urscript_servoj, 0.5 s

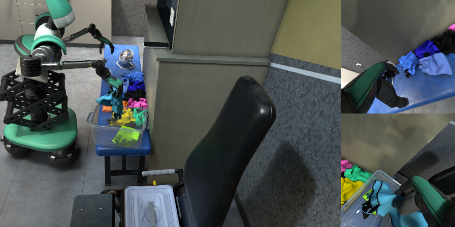R joints 79 114 -58 126 76 -54 44, 476 -460 343, 0 0 -100, 94 -33 0, 4, tips 16 30 125, 21 49 125, 4 49 126, -12 47 121, -27 49 109. L joints 20 42 9 131 38 -87 20, 514 304 255, 1 0 -100, -100 2 -1, 72, tips 15 -3 125, 21 -90 125, 4 -90 125, -12 -91 122, -28 -92 108. Torso joints 70. Base. Camera 247 -1902 1300, 31 75 -59, 95 -30 11
servoj([1.3763, 1.9862, -1.0068, 2.1996, 1.3280, -0.9353, 0.7707]) # right
rq_move(245) # right
set_thumb([0.016, 0.030, 0.125]) # right
set_index([0.021, 0.049, 0.125]) # right
set_middle([0.004, 0.049, 0.126]) # right
set_ring([-0.012, 0.047, 0.121]) # right
set_little([-0.027, 0.049, 0.109]) # right
servoj([0.3406, 0.7396, 0.1611, 2.2912, 0.6712, -1.5111, 0.3472]) # left
rq_move(64) # left
set_thumb([0.015, -0.003, 0.125]) # left
set_index([0.021, -0.090, 0.125]) # left
set_middle([0.004, -0.090, 0.125]) # left
set_ring([-0.012, -0.091, 0.122]) # left
set_little([-0.028, -0.092, 0.108]) # left
set_torso([0.070])
set_base([0.000, 0.000, 0.0000])

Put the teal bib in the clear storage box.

servoj([1.2705, 1.8849, -1.2765, 2.1816, 0.9054, -0.7062, 1.0600]) # right
rq_move(255) # right
set_thumb([0.021, 0.075, 0.102]) # right
set_index([0.018, 0.026, 0.113]) # right
set_middle([0.005, 0.036, 0.118]) # right
set_ring([-0.011, 0.043, 0.119]) # right
set_little([-0.027, 0.049, 0.110]) # right
servoj([0.3424, 0.7402, 0.1618, 2.2923, 0.6723, -1.5129, 0.3478]) # left
set_index([0.021, -0.091, 0.126]) # left
set_ring([-0.012, -0.090, 0.122]) # left
set_little([-0.027, -0.093, 0.108]) # left
set_base([0.000, 0.000, -0.0001])
